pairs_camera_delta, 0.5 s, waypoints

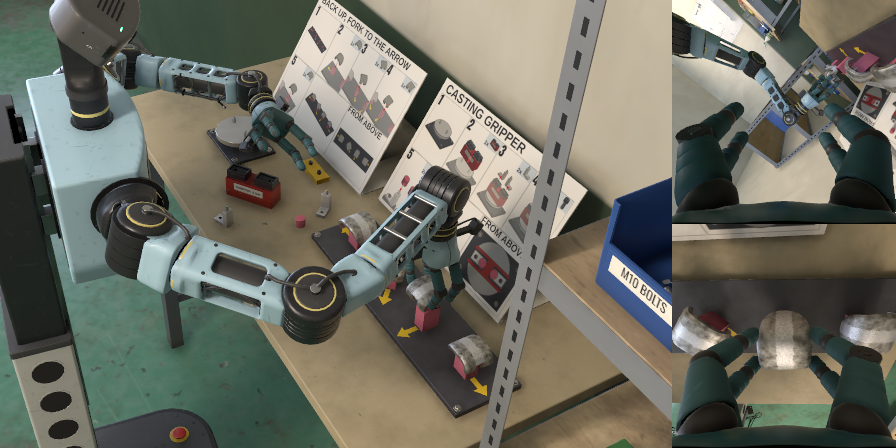R 168 112 1610, -3 75 66, 48 59 -65, 49, tips 19 -32 130, 19 33 131, -19 35 131, -19 -33 131. L -93 -145 1741, 37 61 -70, 69 32 65, 83, tips 19 50 131, 19 -50 131, -19 -50 131, -19 49 131. Base. Camera 2116, 3 -76 -65

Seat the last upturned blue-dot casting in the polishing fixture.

R: position x=+1 y=+10 z=+8 rotation rx=-0.5 ry=+0.1 rz=-0.5 grip=-15 thumb thumb_x=+0 thumb_y=+23 thumb_z=-6 index index_x=+0 index_y=-37 index_z=-13 middle middle_x=+0 middle_y=-37 middle_z=-13 ring ring_x=+0 ring_y=+36 ring_z=-13 | L: position x=+0 y=+0 z=+0 rotation rx=+0.2 ry=-0.1 rz=-0.2 grip=+1 thumb thumb_x=+0 thumb_y=+0 thumb_z=+1 index index_x=+0 index_y=+0 index_z=+0 middle middle_x=+0 middle_y=+0 middle_z=+0 ring ring_x=+0 ring_y=+0 ring_z=+0
